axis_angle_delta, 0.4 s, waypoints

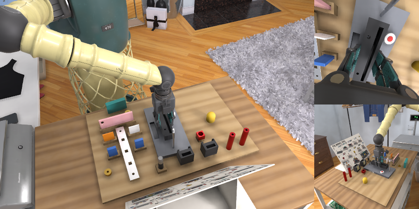R 681 -13 81, 0 0 -100, 32 95 0, 40. Base. Camera 1250 -379 894, -59 35 -73, 55 84 -4

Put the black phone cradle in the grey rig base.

position: 0.1 -0.1 -0.9; rotation: 0.29 -0.96 0.00 0.5; gripper: 3.1
base: 0.0 0.0 0.0
